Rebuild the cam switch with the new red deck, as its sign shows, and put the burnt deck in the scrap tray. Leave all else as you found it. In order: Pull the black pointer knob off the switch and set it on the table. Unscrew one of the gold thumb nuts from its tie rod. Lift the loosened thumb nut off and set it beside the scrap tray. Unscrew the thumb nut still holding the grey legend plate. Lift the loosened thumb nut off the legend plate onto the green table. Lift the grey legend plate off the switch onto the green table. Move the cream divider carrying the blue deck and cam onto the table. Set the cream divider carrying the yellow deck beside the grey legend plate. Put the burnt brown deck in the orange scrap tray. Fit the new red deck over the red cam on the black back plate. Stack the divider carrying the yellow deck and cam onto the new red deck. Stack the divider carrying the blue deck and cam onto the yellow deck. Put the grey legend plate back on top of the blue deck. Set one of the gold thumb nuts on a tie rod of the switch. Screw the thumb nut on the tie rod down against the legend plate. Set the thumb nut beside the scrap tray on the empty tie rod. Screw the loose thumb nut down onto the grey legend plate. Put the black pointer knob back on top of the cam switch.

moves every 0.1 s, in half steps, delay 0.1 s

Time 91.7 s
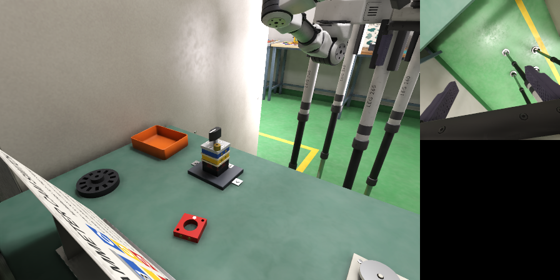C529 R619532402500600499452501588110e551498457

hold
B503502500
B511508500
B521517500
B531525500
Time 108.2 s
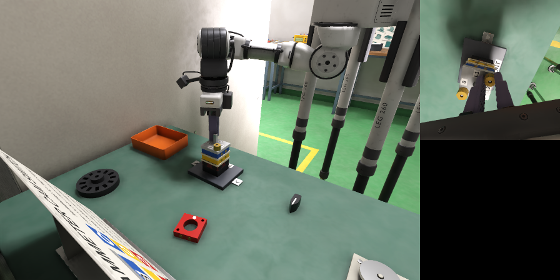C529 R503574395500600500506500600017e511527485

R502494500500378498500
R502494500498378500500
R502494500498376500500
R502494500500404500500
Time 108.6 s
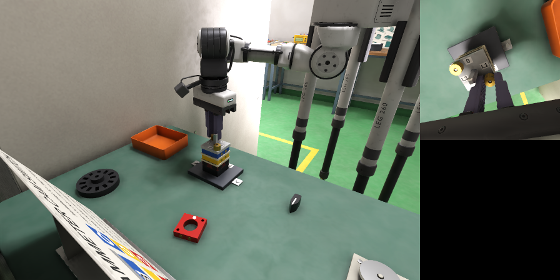C529 R503574395500600500418500558017e510531484

R502494500500452500500
hold
hold
R502494500500500500511
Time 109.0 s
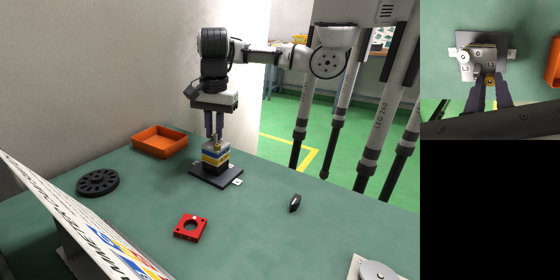C529 R503574395500600500408500539017e510532484

hold
hold
hold
R498498500500506498500
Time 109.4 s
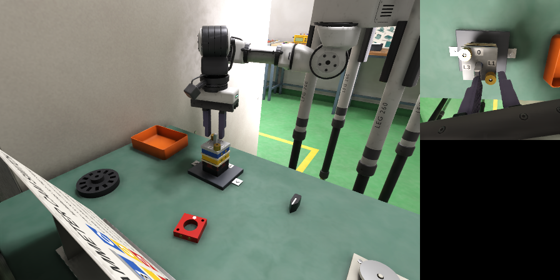C529 R503573395500600500408500539028e510531484

R498478500500524498500e504456501
R500458500500546500500e507434504
R501462502501580502500e508442502
R500480500500608500500e507462504
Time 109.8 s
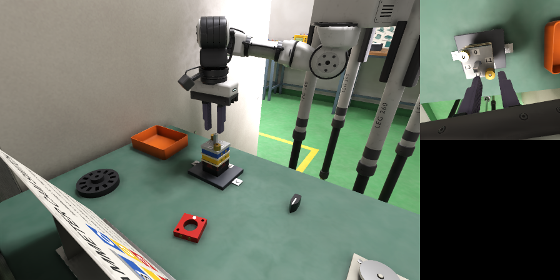C529 R503567395500600500426500568028e511521485

R498494500500620500500
R500498500500622500500
R502500500502622500500
R500500500500622500500
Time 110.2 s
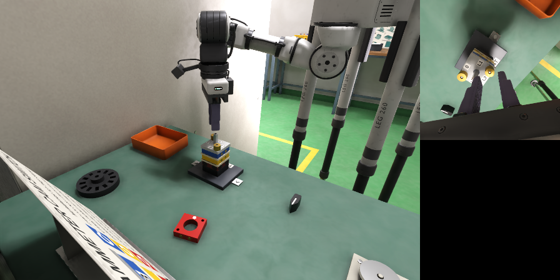C529 R503566395500600500506500600028e513515485

R500500500500622500500e506480501
R500500500500622500500
R500500500500622500500
R500500500500622500500
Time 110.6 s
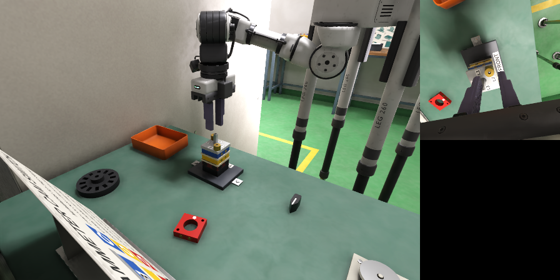C529 R503566395500600500575500566028e514511485

R500500500502622500500
R500500500502622500500e507478498
R500500500500622502500e498510501
R500500500500622502500e497512503
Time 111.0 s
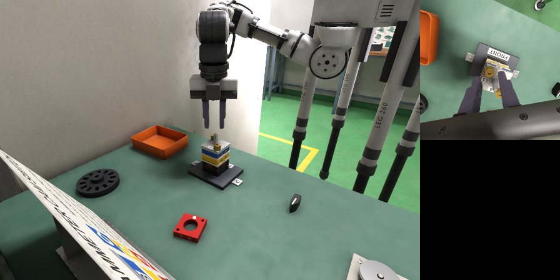C529 R503566395500600500596500472028e516505485

R500500500500622500500
R500500500502622500500e500498500
R500498500502622500500
R500500500500622500500e498506500
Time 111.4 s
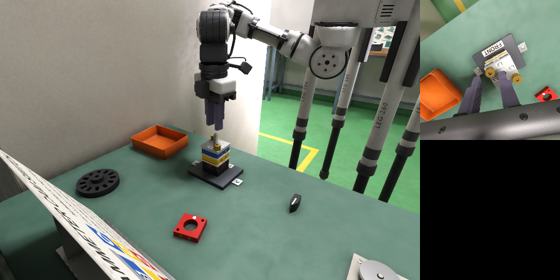C529 R503566395500600500538500408028e516504485

R500500502500624500500e500502500
R500502500500622500500e498508501
R500506500502622500500e498504500
R500516500502618500500
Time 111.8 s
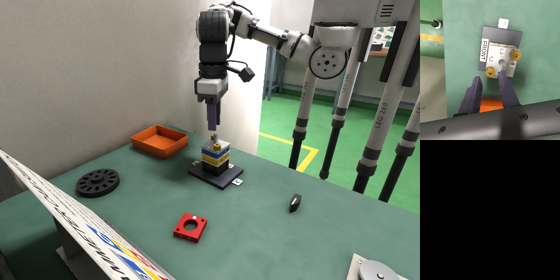C529 R503566395500600500461500408028e516505485

R500534500502600500500
R500544500500576500473
R500532500500542500500
R500512500
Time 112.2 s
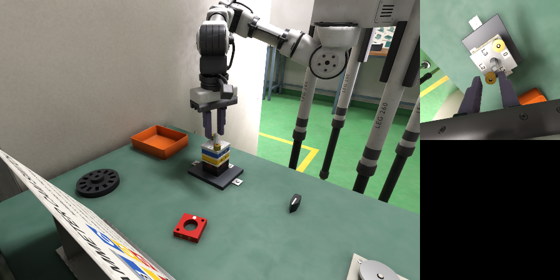C529 R503574395500600500412500453028e516504484

R500500500500502500500
R502498500
R502498500500500500500
R502498500500492500500
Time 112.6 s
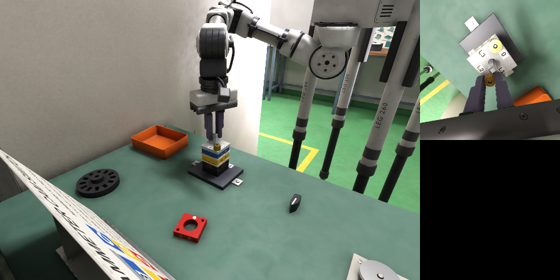C529 R503574395500600500411500453017e516504484

R502498500500450500500e495520505
R502496500500404500500
R502496500498382500500
R502494500499376498500
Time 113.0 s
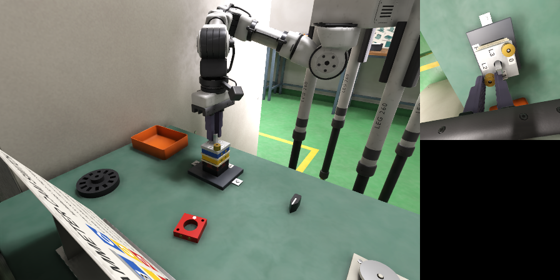C529 R503574395500600500450500413017e515509485

R502494500500376498500
R502492500500376500500
R502492500498376500500e492534500
R502492500498376500500e492536500
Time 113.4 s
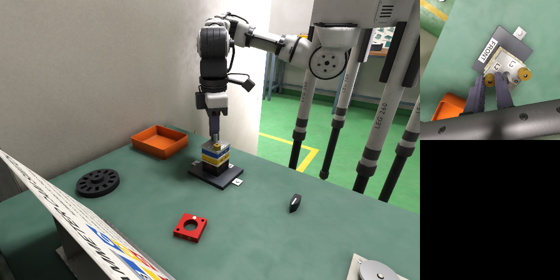C529 R503574395500600500527500404017e513513485

R502492500499378498500
R502492500500378498500
R502492500500376500500
R502492500498376500500
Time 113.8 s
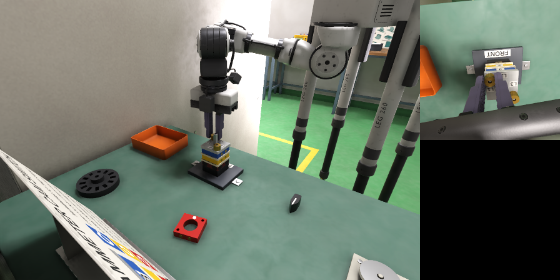C529 R503574395500600500592500461017e512520485

R502492500499378498500
R502494500500378498500
R502494500500378500500
R502494500499378498500e497524497
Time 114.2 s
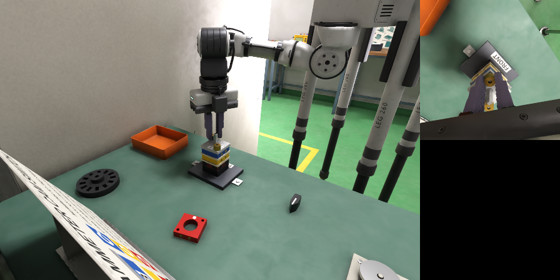C529 R503574395500600500582500558017e511525485

R502494500499378498500
R502494500500378500500
R502494500500378500500e500490498
R502494500500378498500e502478500
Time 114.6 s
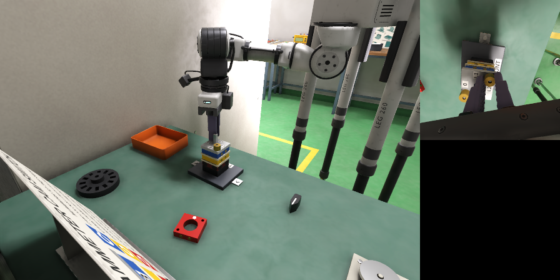C529 R503574395500600500517500599017e510529485

R502494500500378498500
R502494500500376498500
R502494500500376498500
R502494500499386498500
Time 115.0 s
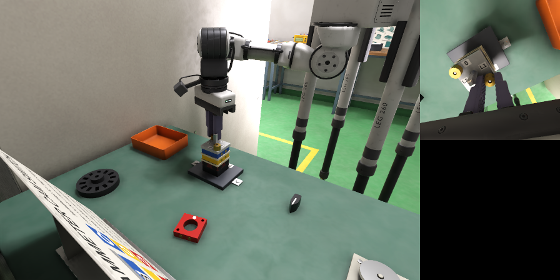C529 R503574395500600500433500574017e511528485

R502494500498428500500
R502494500500472500500
hold
hold
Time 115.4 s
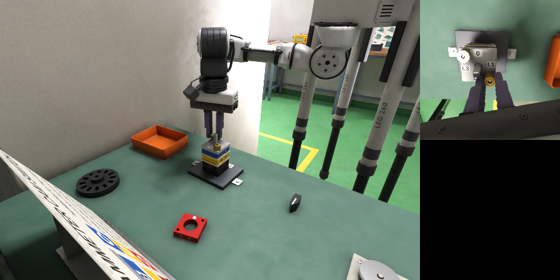C529 R503574395500600500408500539017e510530484

R502494500500502500510
hold
hold
hold
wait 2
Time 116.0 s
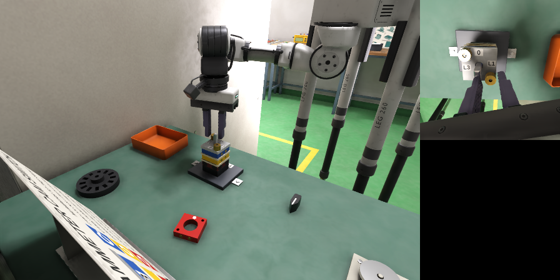C529 R503573395500600500408500539027e510529484

R498498500500504500500
R500478500500522500500
R500460500500546500500e505454503
R500464500500580500500e511432507
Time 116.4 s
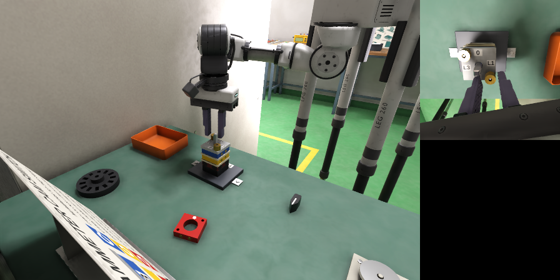C529 R503570395500600500413500549027e511525484

R500480502500608500500e511442505
R500492500500620500500e509460504
R500498500500622500500
R500500500500622500500
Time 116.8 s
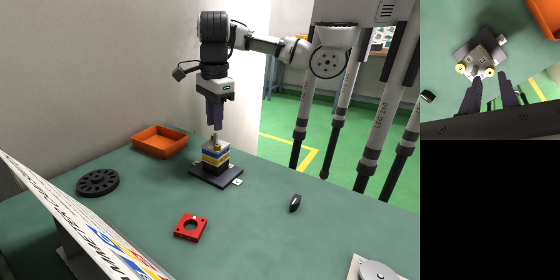C529 R503566395500600500462500592027e512517485

R500500500500622500500
R500500500500622500500e504484499
R500498500500622500500
R500500500500622500500
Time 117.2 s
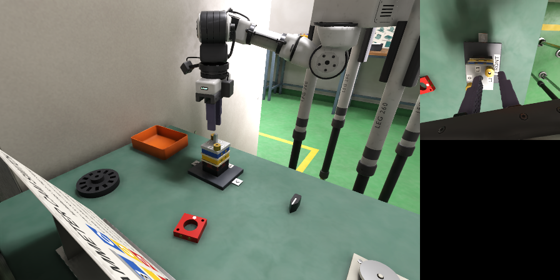C529 R503566395500600500549500587027e514511485

R500500500502622500500
R500500500500622500500e509474498
R500500500500622500500e500500500
R500500500500622500500e498508501
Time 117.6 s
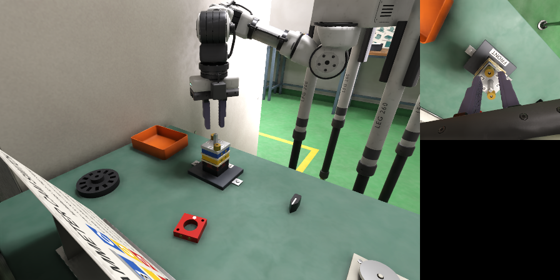C529 R503566395500600500599500517027e516505485

R500500500502622500500
R500500500501622502500e500500500
R500498500501622502500
R500500500500622500500e498506500
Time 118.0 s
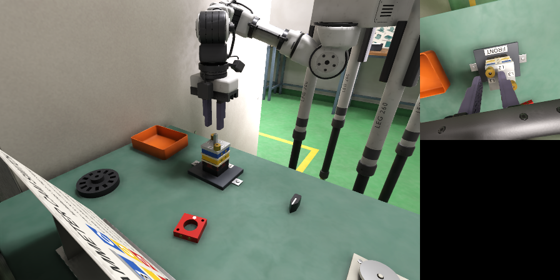C529 R503566395500600500567500425027e516505485

R500500500500624500500e500504502
R500500500500624500500e500504502
R500502500502622500500e500500500
R500506500502622500500e500496498
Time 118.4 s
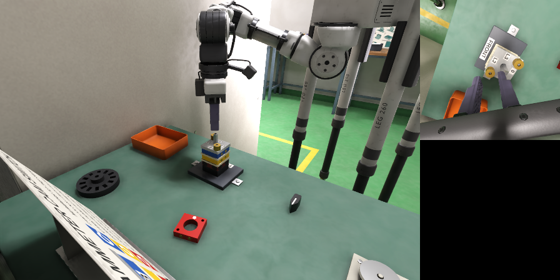C529 R503566395500600500482500402027e516505485

R500516500500618500500e496512501
R500532500500600500500e494518501
R500544500500576500473e494516499
R500532500502542500500
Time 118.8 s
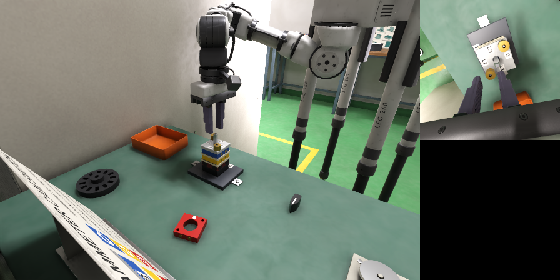C529 R503570395500600500422500438027e515507485

hold
R500500500500502500500
hold
hold
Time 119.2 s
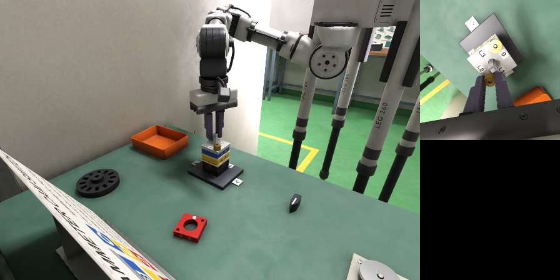C529 R503574395500600500411500454017e515508485

R502498500500492500500
R502498500500450500500
R502496500498404500500
R502496500498382500500
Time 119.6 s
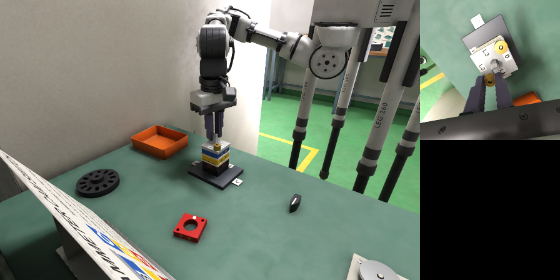C529 R503574395500600500433500426017e514510485

R502494500498378500500
R502494500500376500500
R502494500500376500500e492532498
R502492500498376500500
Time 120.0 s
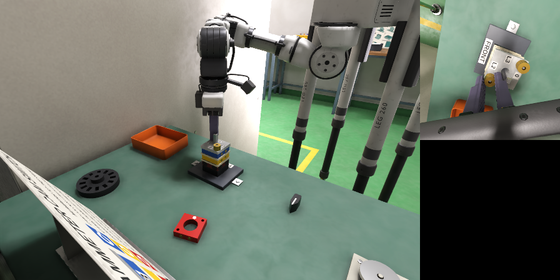C529 R503574395500600500515500401017e513516485

R502492500499376498500
R502494500500376498500
R502494500500376500500
R502494500498376500500
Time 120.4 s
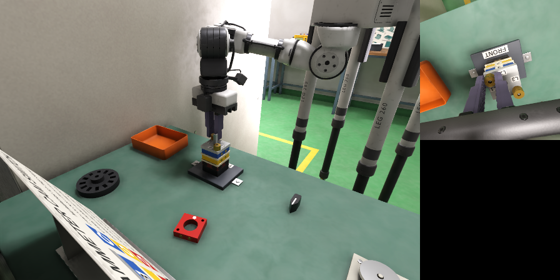C529 R503574395500600500587500450017e512522485

R502494500499376498500
R502494500500376498500e495528497
R502494500500376500500
R502494500499376498500
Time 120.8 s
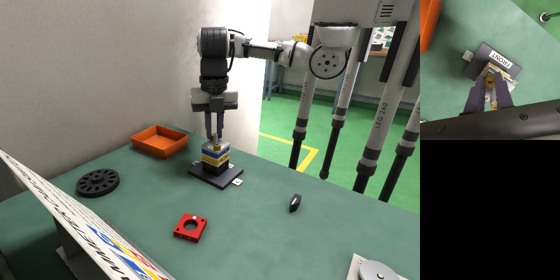C529 R503574395500600500593500537017e511527485

R502494500499376498500
R502494500500376498500e499502498
R502494500500376500500e502480500
R502494500500376500500
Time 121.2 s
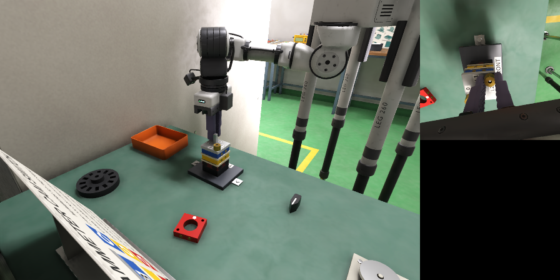C529 R503574395500600500528500596017e511527485

R502494500500376498500
R502494500500376498500
R502494500500378498500e499504498
R502494500498378500500e503480503
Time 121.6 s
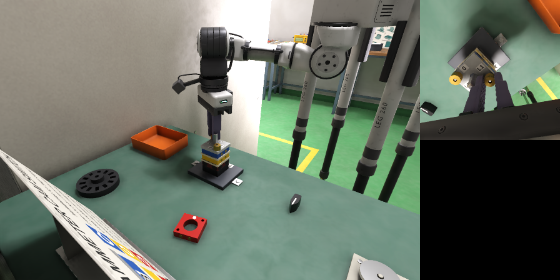C529 R503574395500600500442500582017e510529484

R502494500498386500500
R502494500500428500500
R502494500500472498500
hold
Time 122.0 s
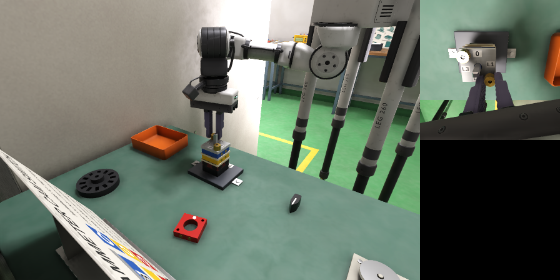C529 R503574395500600500408500540017e511527485

hold
R502494500500500500510
hold
hold
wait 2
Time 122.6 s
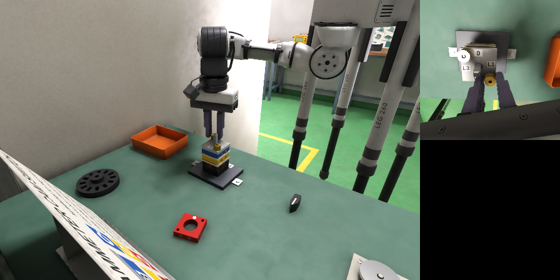C529 R503573395500600500408500539026e511527485

hold
R500498500500504500500
R500478500500522500500
R500460500500546500500
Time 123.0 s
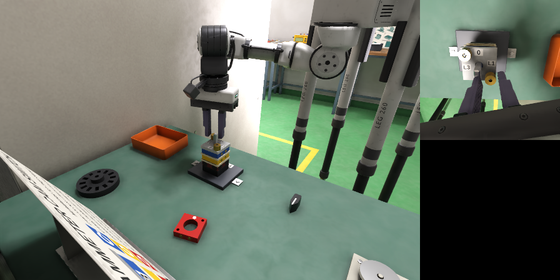C529 R503572395500600500409500542027e511526485

R500466500500580500500
R500482500500608500500
R500492500502620500500
R500498500502622500500
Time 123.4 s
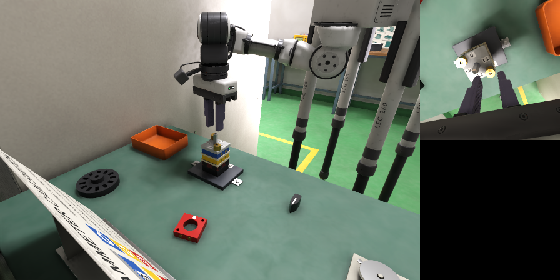C529 R503567395500600500442500582027e512521485

R500500500500622500500
R500500502500622500500
R500500500500622500500
R500500500500622500500
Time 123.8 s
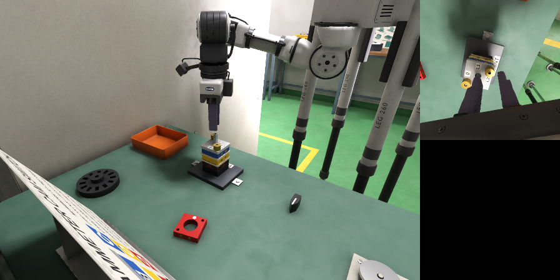C529 R503566395500600500538499592027e513512485

R500500500500622502500
R500500500500622502500
R500498500500622500500e506480499
R500498500500622500500e502492499
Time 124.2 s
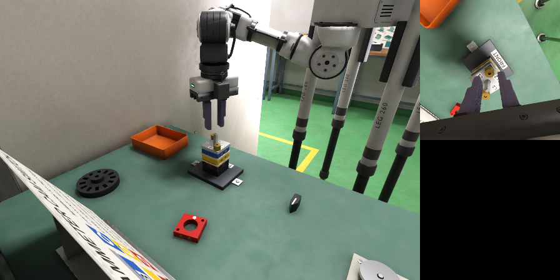C529 R503566395500600500596500528027e515506485

R500500500500622500500e500498498
R500502500500622500500e500502500
R500500500502624500500
R500500500502624500500e500500500
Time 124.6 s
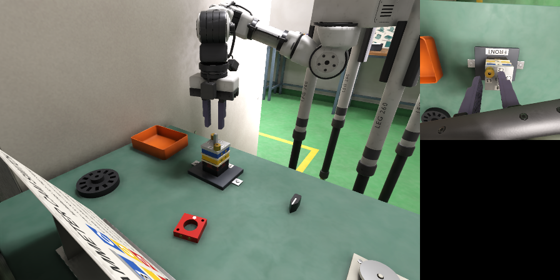C529 R503566395500600500587500452027e516506485

R500498500500622500500e500502500
R500500500500622500500e498506501
R500500500502622500500e500500502
R500502500502622500500e500496498
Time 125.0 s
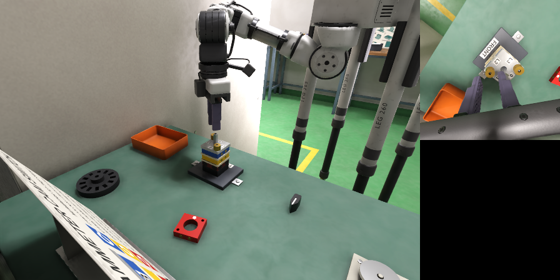C529 R503566395500600500505500400027e516505485

R500508500502622500500e498504500
R500514500501618502500
R500532500500600502500e501496496
R500542500500576500474
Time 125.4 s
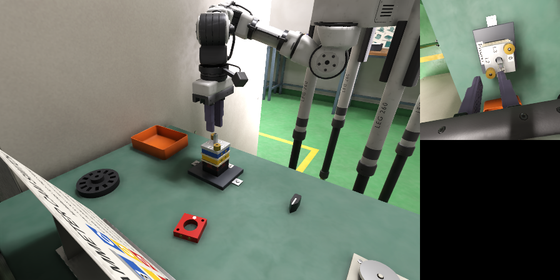C529 R503568395500600500427500432027e516504485

R500532500500542500500
R500510500500514500500
hold
hold
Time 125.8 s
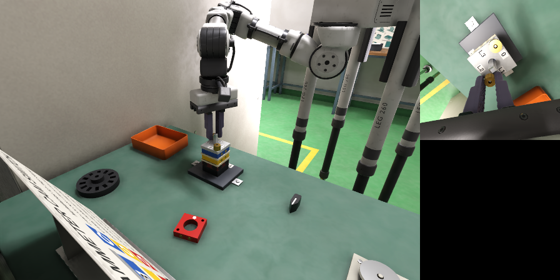C529 R503574395500600500412500453017e516505484

hold
R502498500500492500500
R502498500500450500500
R502496500500404498500
R502496500500380498500
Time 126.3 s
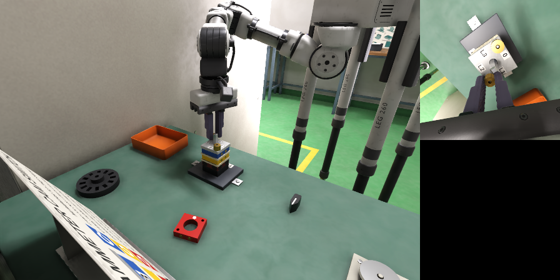C529 R503574395500600500425500434017e515507485

R502494500499376498500
R502494500499378498500e491536504
R502492500500378500500
R502492500500378500500
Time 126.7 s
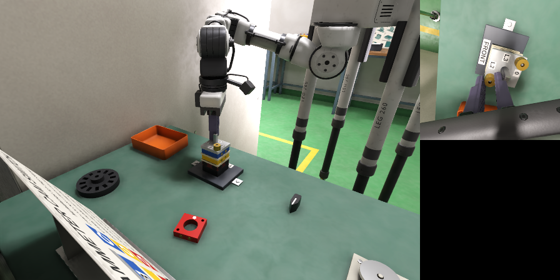C529 R503574395500600500494500400017e513513485

R502492500498378500500
R502492500499378498500
R502492500500378498500e494532501
R502492500500378500500e494530499
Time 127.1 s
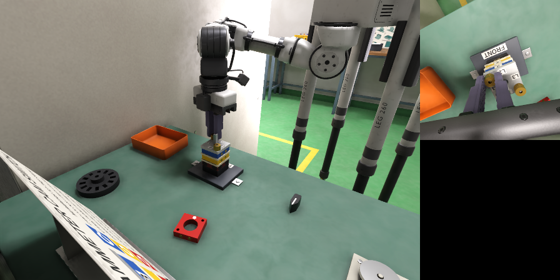C529 R503574395500600500574500433017e512518485

R502494500498378500500
R502494500499376498500
R502494500500376498500
R502494500500378498500
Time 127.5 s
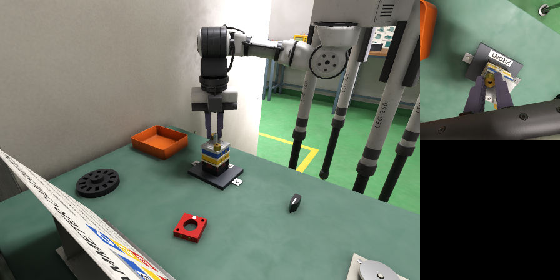C529 R503574395500600500599500517017e511524485

R502494500500378498500
R502494500500378498500
R502494500500378498500
R502494500500378498500e501488502
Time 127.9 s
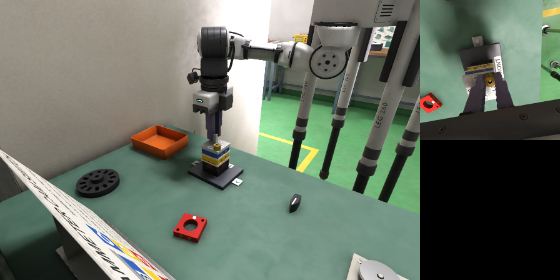C529 R503574395499600500538500592017e510528485

R502494500500378498500
R502494500500378498500
R502494500500376498500
R502494500500376498500
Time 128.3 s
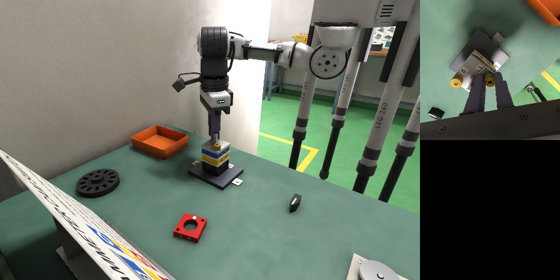C529 R503574395500600500452500588017e510529485

R502494500500386498500
R502494500500428498500
hold
R502494500500496500500
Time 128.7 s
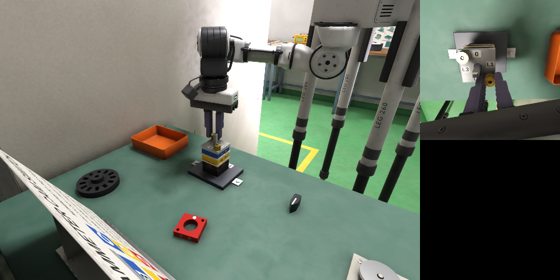C529 R503574395500600500408500540016e510530484

hold
R502494500500500500511
hold
hold
hold
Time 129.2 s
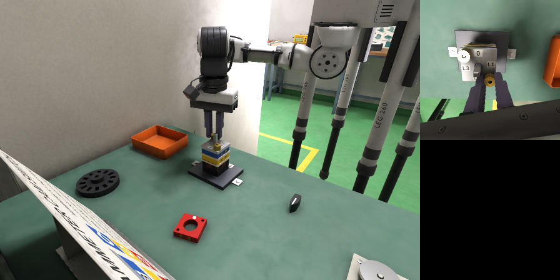C529 R503573395500600500408500539027e510530484

R500496500500506500500
R498480500500524500500e502476500
R500462502500546500500e507442504
R500466502500580500500e511434507
